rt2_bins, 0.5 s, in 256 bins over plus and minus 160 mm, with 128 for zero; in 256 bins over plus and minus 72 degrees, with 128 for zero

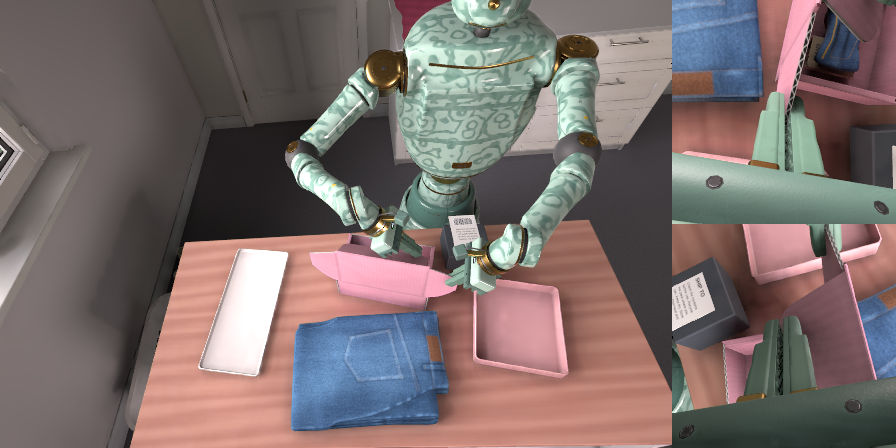R 516 -182 221, 15 70 -70, 98 -22 -1, 2. L 583 -104 195, -11 -49 -86, -98 21 0, 2. Base. Camera 1020 -289 1038, -58 -9 -81, -2 100 -9

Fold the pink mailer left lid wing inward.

0 126 122 150 128 128 128 241 128 128 128 128 128 128 254 128 128 128
